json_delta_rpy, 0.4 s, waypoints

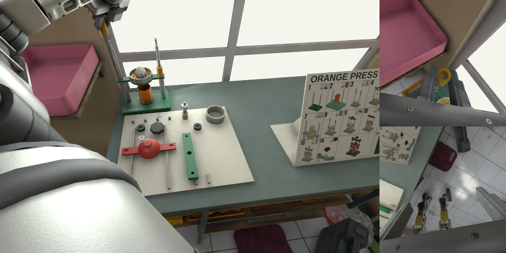R 505 -212 407, 0 0 -100, 0 -100 0, 110. L 384 681 336, -4 70 -71, 100 7 0, 21. Base. Head 41 48. Camera 99 52 539, 50 44 -74, 66 -75 0

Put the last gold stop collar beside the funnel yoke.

{"right": {"position": {"x": 0.0, "y": -0.1, "z": -0.4}}, "left": {"position": {"x": -2.0, "y": 8.6, "z": 0.0}, "rotation": {"roll": 0.2, "pitch": 0.1, "yaw": 1.8}, "grip": 0.00}, "base": {"forward": 0.0, "left": 0.1, "turn_left": 0.0}}
